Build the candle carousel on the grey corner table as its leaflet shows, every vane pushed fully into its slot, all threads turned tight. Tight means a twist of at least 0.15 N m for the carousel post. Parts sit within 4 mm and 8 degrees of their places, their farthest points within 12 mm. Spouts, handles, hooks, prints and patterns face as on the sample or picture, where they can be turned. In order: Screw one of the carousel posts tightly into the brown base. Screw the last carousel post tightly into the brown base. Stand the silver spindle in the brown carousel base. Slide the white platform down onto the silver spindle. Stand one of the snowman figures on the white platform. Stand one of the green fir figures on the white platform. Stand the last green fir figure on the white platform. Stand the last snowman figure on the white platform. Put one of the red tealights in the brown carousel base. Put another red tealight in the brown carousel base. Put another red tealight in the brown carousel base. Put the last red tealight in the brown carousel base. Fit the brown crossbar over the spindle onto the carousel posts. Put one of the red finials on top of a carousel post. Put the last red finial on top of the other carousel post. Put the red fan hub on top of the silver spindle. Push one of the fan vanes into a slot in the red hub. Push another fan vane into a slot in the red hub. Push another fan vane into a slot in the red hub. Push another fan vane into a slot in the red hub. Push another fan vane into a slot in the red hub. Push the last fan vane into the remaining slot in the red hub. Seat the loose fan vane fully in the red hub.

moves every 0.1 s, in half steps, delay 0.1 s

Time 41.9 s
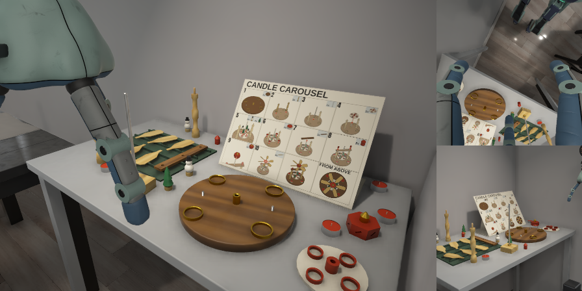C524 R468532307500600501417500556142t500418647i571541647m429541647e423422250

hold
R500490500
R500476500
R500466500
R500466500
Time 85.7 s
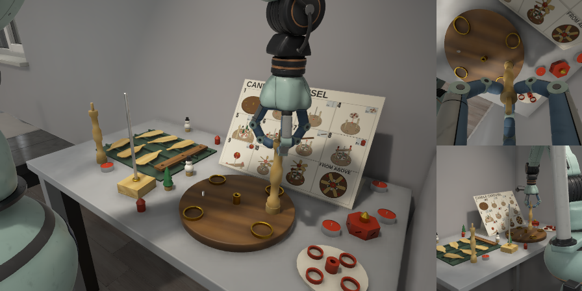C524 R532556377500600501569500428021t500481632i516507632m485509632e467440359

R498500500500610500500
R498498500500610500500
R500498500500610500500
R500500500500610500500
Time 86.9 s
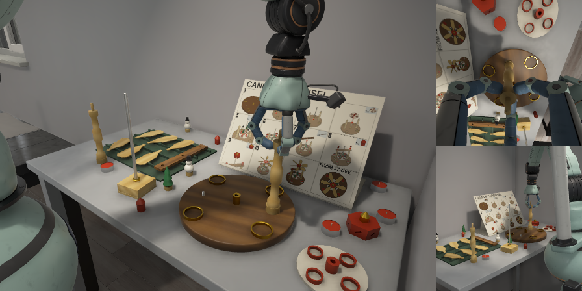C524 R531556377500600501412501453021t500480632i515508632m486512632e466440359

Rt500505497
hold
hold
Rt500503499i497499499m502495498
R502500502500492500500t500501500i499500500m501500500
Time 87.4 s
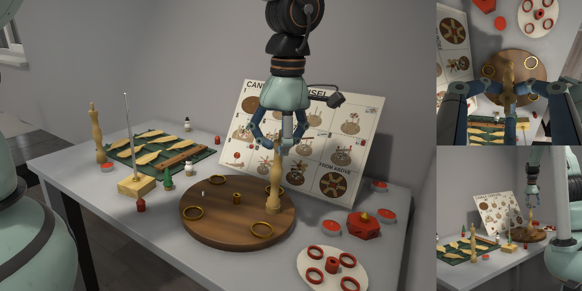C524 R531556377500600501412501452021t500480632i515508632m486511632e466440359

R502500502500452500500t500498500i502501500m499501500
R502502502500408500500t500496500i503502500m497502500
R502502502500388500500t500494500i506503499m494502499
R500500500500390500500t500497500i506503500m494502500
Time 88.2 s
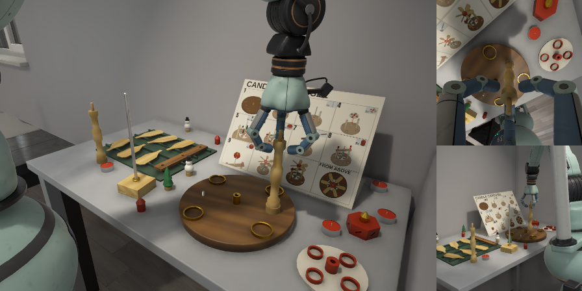C524 R532556377500600501481501402034t500475632i522512632m479513633e467440359

Rt500506500i496498500m504497500
hold
R500500500500502500500t500506500m504497500
R500500500500508500500i496498500m504497500
R500500500500512500500t500498500i496498500m502499500
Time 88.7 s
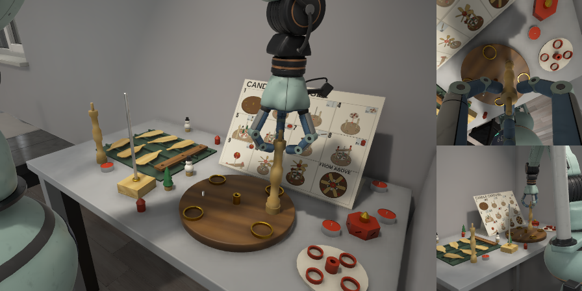C524 R532556377500600501480501402025t500481633i518510632m482510633e467440359

R500502498500514500500m500500499
R500502500500516500500t500503498i496498498m505497497
R500502500500516500500t500511494i487493491m515491490
R500502500500516500500t500515491i483490486m520489485
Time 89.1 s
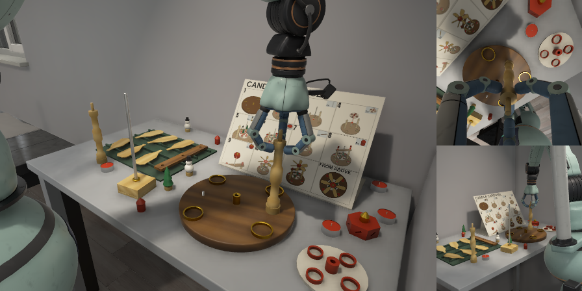C524 R532556377500600501469501405022t500480632i516509632m483510632e467440359

R500504500500516500500m518489486
R500504500500516500500
R500504500500516500500t500512493i483492488
R500504500500516500500t500514491i480492485m518487485
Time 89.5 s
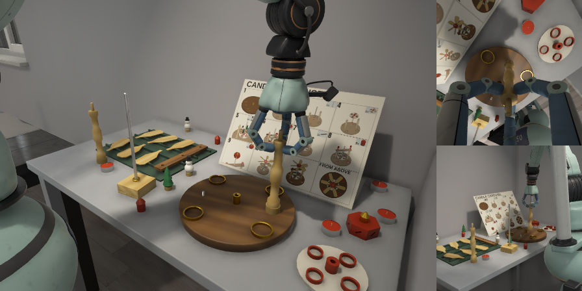C524 R532557377500600501458501409019t500482631i516507631m486510631e467440359

R502502500500516500500t500515490i478491483m519485483
R502504500500516500500t500517488i476490480m521484480
R502504500500512500500t500517489
R500502500500508500500m521484481
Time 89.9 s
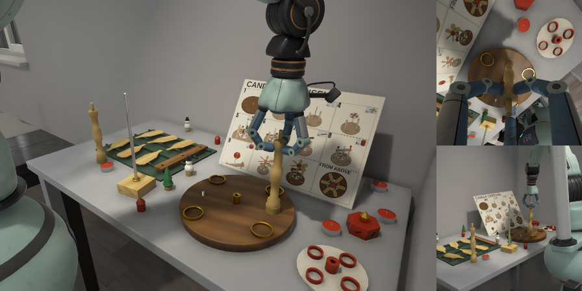C524 R532557377500600501448501414019t500483630i516507630m487511630e467440359

R502502500500506500500i475491481
R502502500500506500500
R502504500500506500500
R502504500500506500500
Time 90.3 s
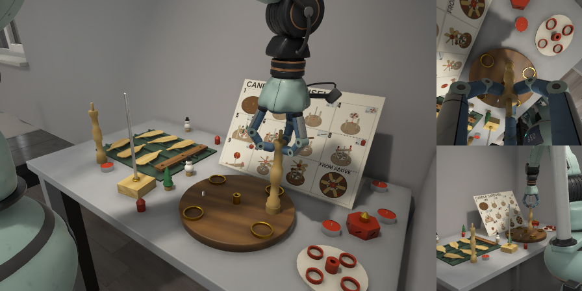C524 R532557377501600501445501417019t500483631i516507630m487511630e467440359

R502502500500506500500
R502504500500508500500i475492481m520483481
hold
R500502500500506500500
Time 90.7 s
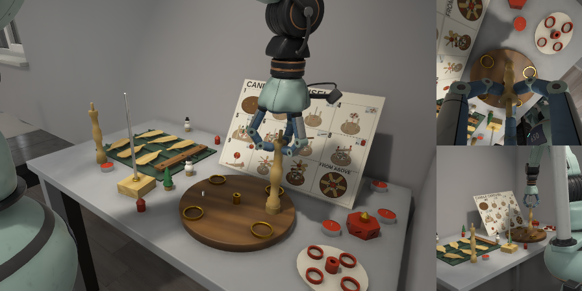C524 R532557377501600501441501419019t500483631i516507630m487511630e467440359

R500502500500506500500
R502504500500506500500
hold
Ri474493481m519482481
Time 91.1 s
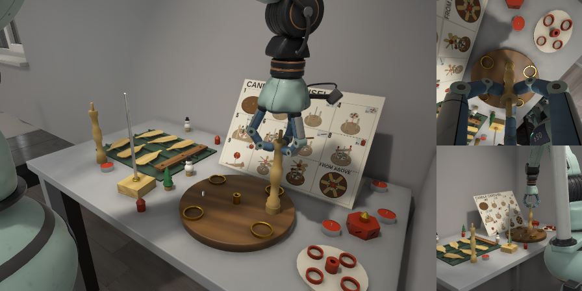C524 R532557377501600501438501421019t500483631i516507630m487511630e467440359

hold
hold
R500502500t500509495i486495492m512490492
Rt500501500i499499500m501500500
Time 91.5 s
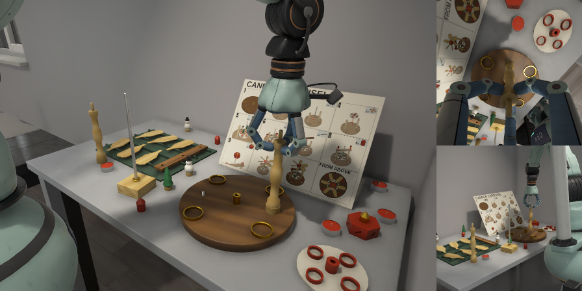C524 R532557377501600501438501421020t500482631i517507631m486511631e467440359

Rt500498500i501501500m499501500
Rt500496500i503502500m497502500
Rt500492501i505504500m493503500
Rt500491502i506506501m491502501
Rt500495501m493501501
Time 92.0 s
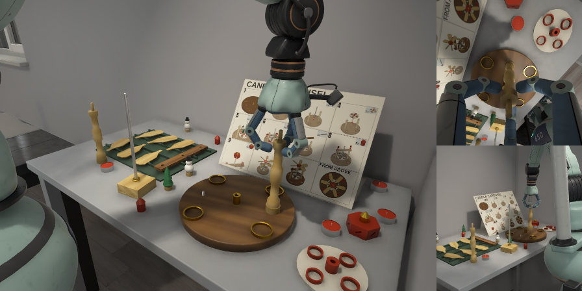C524 R532557377501600501438501422033t500475632i521511631m480514631e467440359

hold
Ri501501501m499500501
hold
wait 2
R500488500
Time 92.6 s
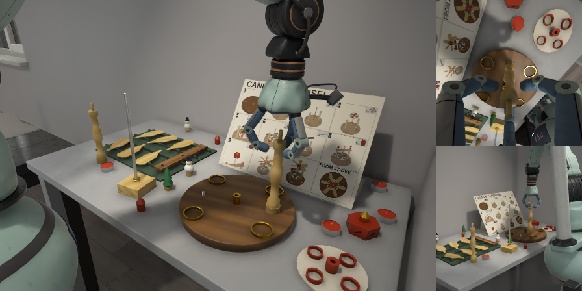C524 R532557377501600501438501422039t500473632i524514633m476514633e467440359

R500468500
R492446503500492500500
R475430514500474500500
R450440528498454502500
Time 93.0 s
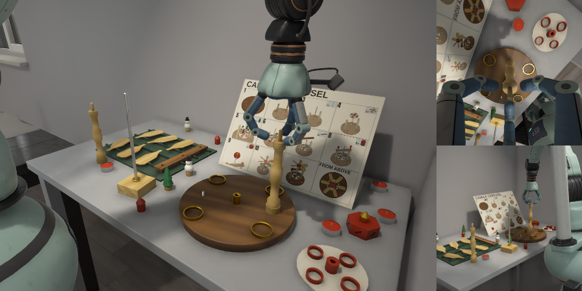C524 R529547379501600501445502416039t500473632i524514633m477514633e460435358

R422468544498436502500
R407492555500426500500
R401502557500424500500
R401504555500422502500
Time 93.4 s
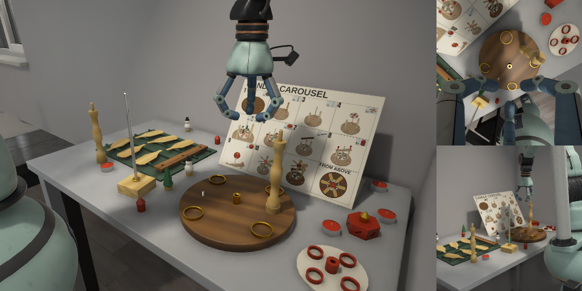C524 R511543389501600500494500400039t500473632i524514633m477514633e447429359

R403506555500422502500
R403506555500424502500
R401506557502424502500
R401504557502424502500
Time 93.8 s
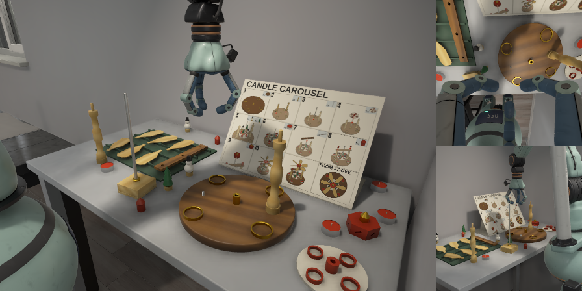C524 R489544401501600500550500413039t500473632i524514633m477514633e438426359

R403502555500424502500
R403500555500424502500
R401498557502422502500
R401496557502424502500
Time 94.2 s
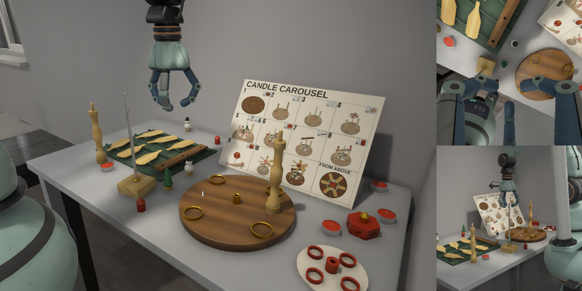C524 R468544413501600500589500455039t500473632i524514633m477514633e431425360

R403494555500426502500
R403492557500424502500
R403490557502424502500
R401488557502422502500
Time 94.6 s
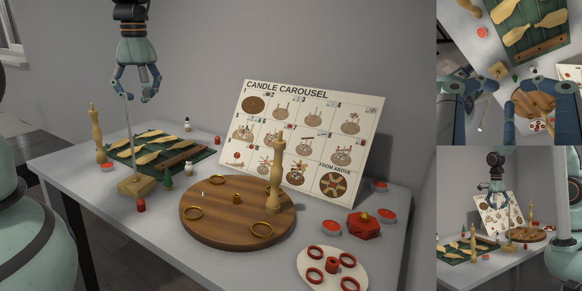C524 R447542425501600500599499511039t500473632i524514633m477514633e426425362

R403488557500424502500
R403490557500424502500
R403492557500424504500
R403496557500424504500
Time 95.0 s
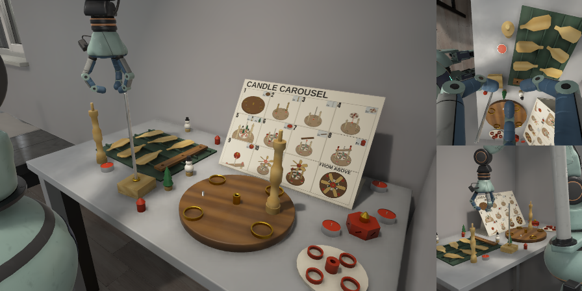C524 R426540437500600500577500564039t500473632i524514633m477514633e422426368

R405506555500426502500
R427518542502440502500
R460530523502464502500
R485530509502484502500
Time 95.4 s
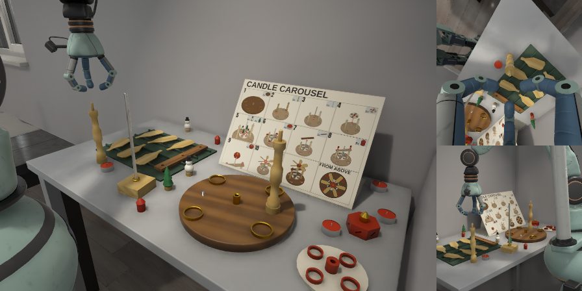C524 R411544445500600500543500590039t500473632i524514633m477514633e418430377

hold
R502504500500500500500
hold
hold
R498518498
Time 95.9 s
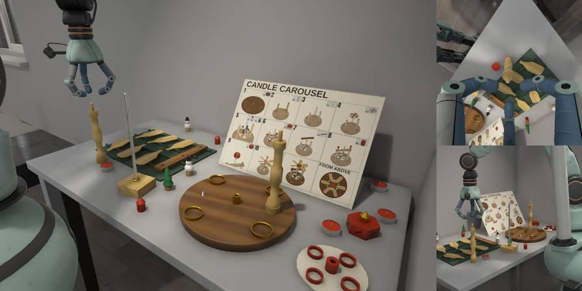C524 R410545446500600500541500591039t500473632i524514633m477514633e418430378

R496540496500498500500
R496556496
R498560498
R500550500
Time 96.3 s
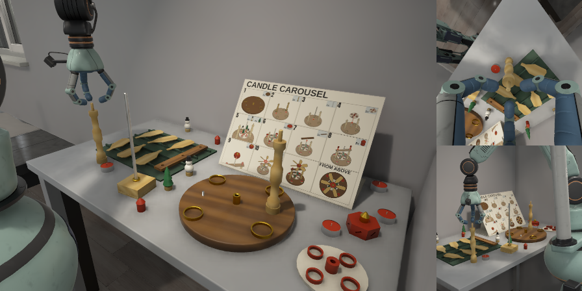C524 R410555445500600500540500592039t500473632i524514633m477514633e418434384

R500532500
R500516498
R500506498
hold
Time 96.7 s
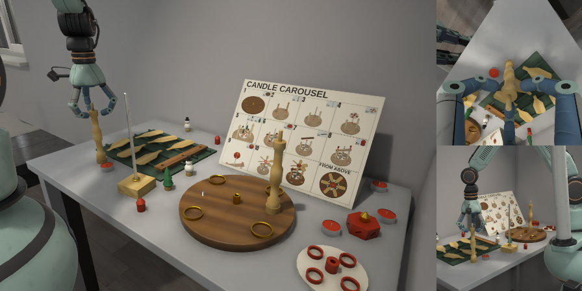C524 R410561445500600500540500591039t500473632i524514633m477514633e418435387

hold
R500500502t500512500i490494500m510494500
Rt500502500i497499499m502498499
R500500502t500504498i494496496m506496496
Rt500502500i495497500m505497500
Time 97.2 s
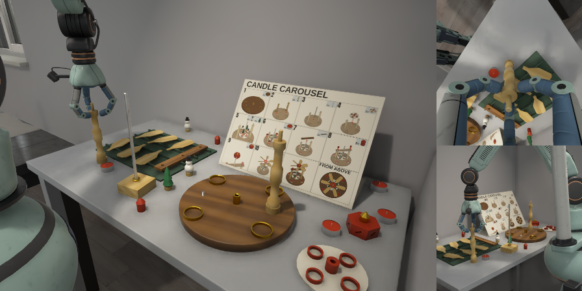C524 R410561445500600500540500591028t500478632i519511632m481511632e418436387

Rt500502500i497498501m503498501
R500496500t500502501i498499502m502499502
R500476500t500501499i498499498m503499498
R500450500t500504497i492496494m508496494
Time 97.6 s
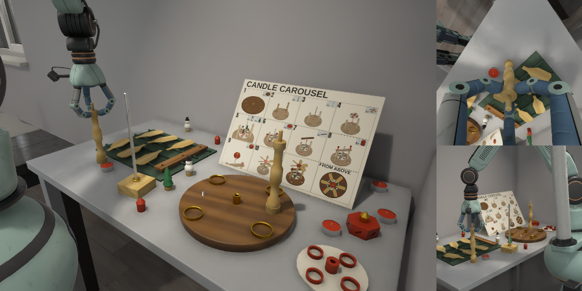C524 R410560445500600500540500591023t500479633i517509633m483509633e418435385

R500416498t500507495i489494491m511493491
R506396494500494500500m510494492
R538416475500470500500
R574450454500444500500i491495494
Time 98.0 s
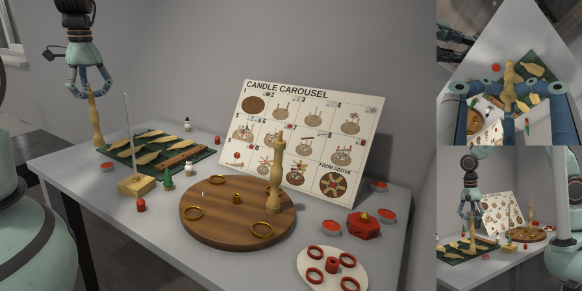C524 R411542444500600501536499593021t500480631i515509631m485509631e419428373

R595476441500430500500
R603494434498424500500
R606504432498422498500
R603506436500424498500
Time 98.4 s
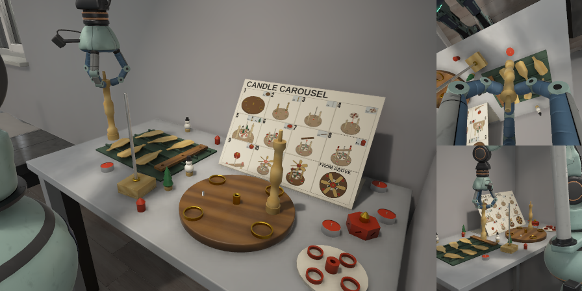C524 R432537431499600501485499599021t500481631i515509631m485509631e424424360

R607504436500424498500
R609498436498424498500
R607492436498424498500
R603488436500426498500
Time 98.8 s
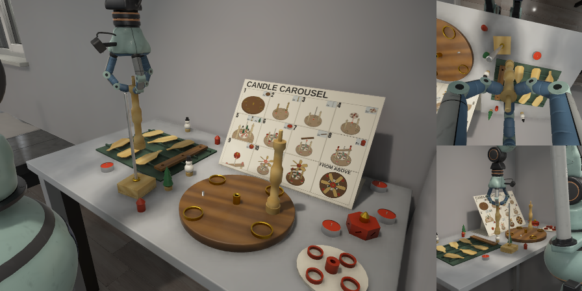C524 R454537417499600501434498575021t500481631i515509631m485509631e426423354

R602492432500424498500
R604496428498424496500
R602504428498424496500
R598516431498426498500
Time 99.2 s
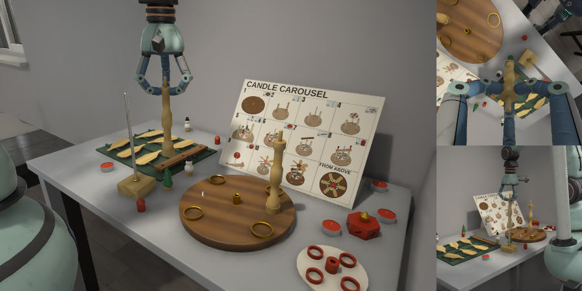C524 R476536403499600501404499528021t500481631i515509631m485509631e428423352

R581542442498434498500
R559564458500450498500
R532568476500470498500
R511556493
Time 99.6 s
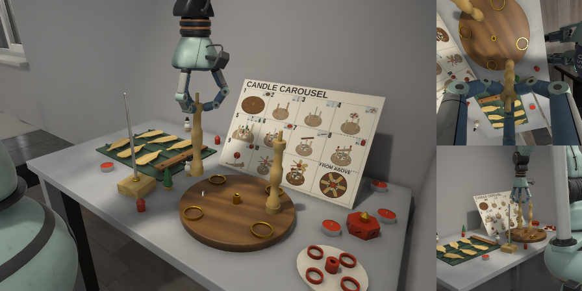C524 R491545391499600501401499485021t500481631i515509631m485509631e439426357

R500532500
hold
hold
hold
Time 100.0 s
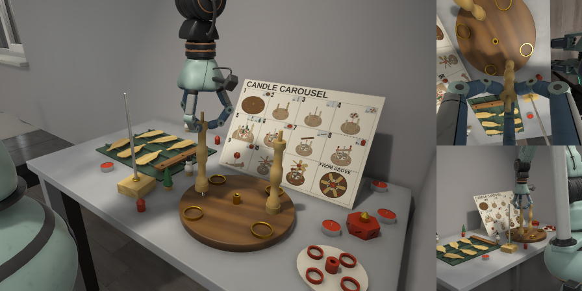C524 R492551391500600501401500483021t500481631i515509631m485509631e441427359

R500510502498500496500
R498518504
R498516504500500498500
R498510500
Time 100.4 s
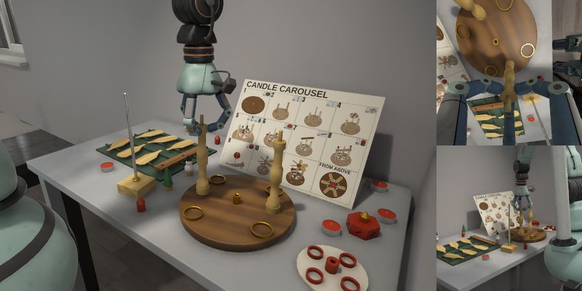C524 R492554392502600500402502483021t500481631i515509631m485509631e442428360

hold
R500502500
hold
hold
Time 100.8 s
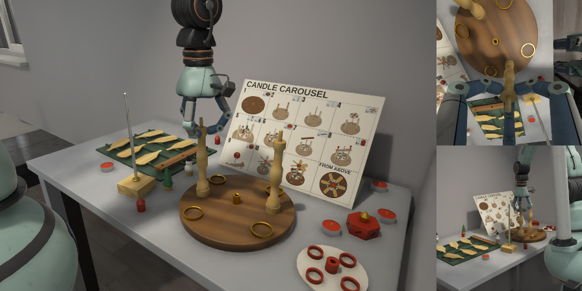C524 R492555392502600500401502483021t500481631i515509631m485509631e442428360

hold
R502500498
R504500496500508502500
R504502498500544504500
R502502500500584502500
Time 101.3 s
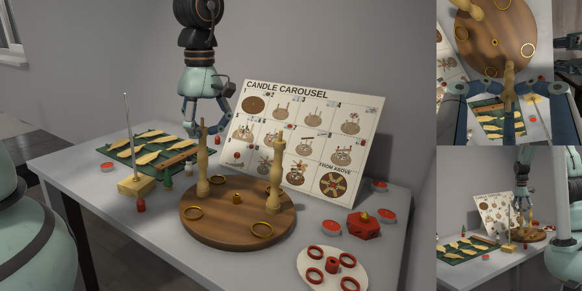C524 R492555391500600500400500497021t500481631i515509631m485509631e443428360

R502502500500604500500t500505498m510493493
R502502500500602500500
R502502500500578500500
R502502498500550500500m509493493
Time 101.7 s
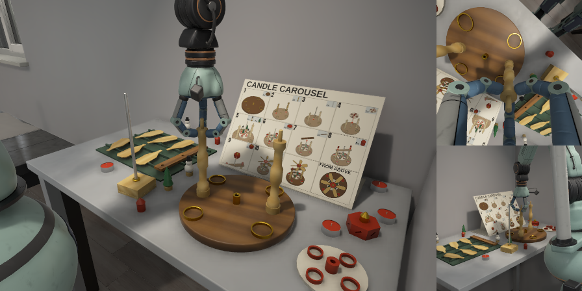C524 R492555392500600500421500562021t500481631i516509631m485509631e443428361

R500502498500538500500
R500502498500536500500
R502502498500536500500
R502502498500540500500
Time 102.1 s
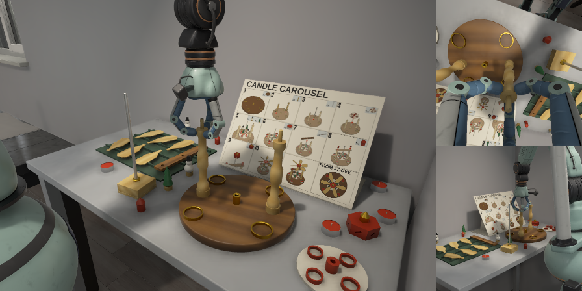C524 R492555392501600500442500581021t500481631i516509631m485509631e443428360

R500502498500566500500
R500502498500592500500
R500502498502604500500
R500502498502608500500
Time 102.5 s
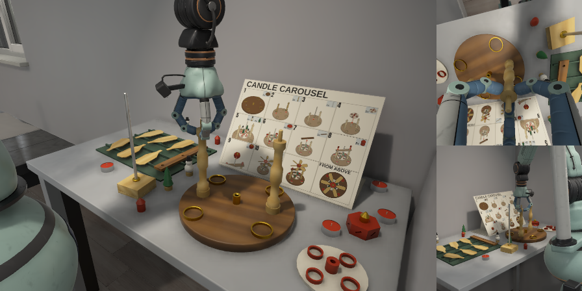C524 R492555392501600500499500600021t500481631i515509631m485509631e443428360

R500502498500610500500
R500502498500606502500
R500502498502606500500
R500502498500608500500
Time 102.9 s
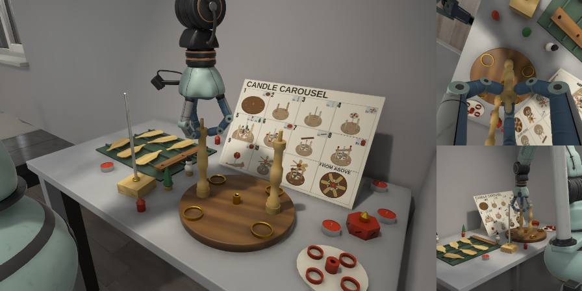C524 R492555392501600501572499569021t500481631i516508631m485509631e443428360

R498502498500606500500
R498502498500602500500
R498502498500578500500
R498502500500550500500
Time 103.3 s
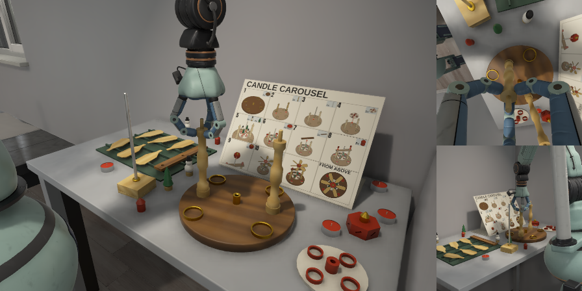C524 R492555391500600500600500506021t500481631i516508631m485509631e443428361

R498502500500538500500
R498502500500534500500
R498502500500534500500
R498502500500540500500
